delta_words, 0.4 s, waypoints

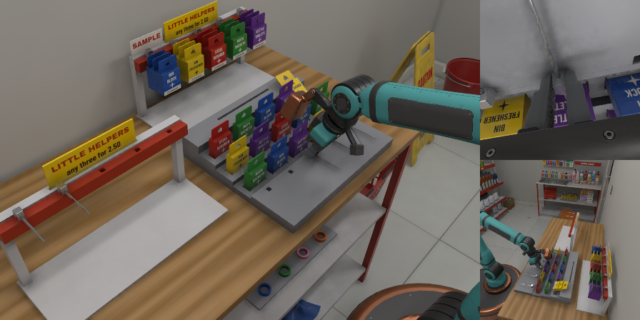R 206 808 917, -26 93 25, -69 0 -72, 13. Camera 854, 1 68 74, 100 -2 0

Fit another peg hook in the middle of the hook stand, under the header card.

R left 9 up 62 near 9 close 13
